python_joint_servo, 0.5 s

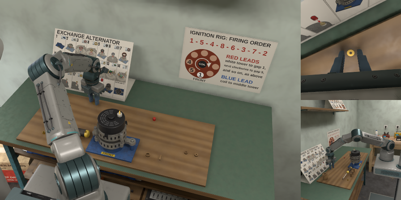R joints -43 65 -42 76 47 56 12, 642 212 29, 0 0 -100, -34 -94 0, 28. Torso joints 590. Base. Camera -416 -314 1087, 73 17 -67, 26 -96 4
arm.servo_j([-0.758, 1.133, -0.732, 1.333, 0.813, 0.984, 0.208])
arm.gripper.move(0.028)
torso.move(0.590)
base.move(0.000, 0.000, 0.000)

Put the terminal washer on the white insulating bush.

arm.servo_j([-0.756, 1.141, -0.726, 1.330, 0.817, 0.974, 0.208])
arm.gripper.move(0.007)
